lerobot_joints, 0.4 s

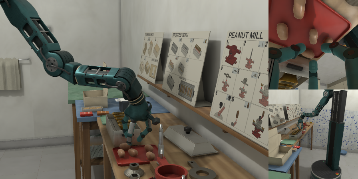R joints 70 32 56 29 -68 144, 301 -425 875, 3 26 -97, -81 57 13, 36, tips 0 -26 152, 23 13 152, -23 13 152. Torso joints 788. Base. Camera -483 -1101 1259, 75 64 -19, 65 -76 0
{"j1.pos": 70.4, "j2.pos": 32.1, "j3.pos": 55.6, "j4.pos": 29.1, "j5.pos": -68.1, "j6.pos": 144.1, "grip.pos": 24, "thumb_x.pos": 0.0, "thumb_y.pos": -26.0, "thumb_z.pos": 152.4, "index_x.pos": 22.5, "index_y.pos": 13.0, "index_z.pos": 152.4, "middle_x.pos": -22.9, "middle_y.pos": 13.2, "middle_z.pos": 152.2, "t1.pos": 788.4, "forward.pos": 0.0, "left.pos": 0.0, "turn_left.pos": 0.0}

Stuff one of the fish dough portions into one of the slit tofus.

{"j1.pos": 70.7, "j2.pos": 32.4, "j3.pos": 54.2, "j4.pos": 29.6, "j5.pos": -66.8, "j6.pos": 143.2, "grip.pos": 24, "thumb_x.pos": 0.0, "thumb_y.pos": -26.3, "thumb_z.pos": 152.7, "index_x.pos": 22.4, "index_y.pos": 12.5, "index_z.pos": 152.4, "middle_x.pos": -22.8, "middle_y.pos": 12.7, "middle_z.pos": 152.2, "t1.pos": 788.4, "forward.pos": 0.0, "left.pos": 0.0, "turn_left.pos": 0.0}
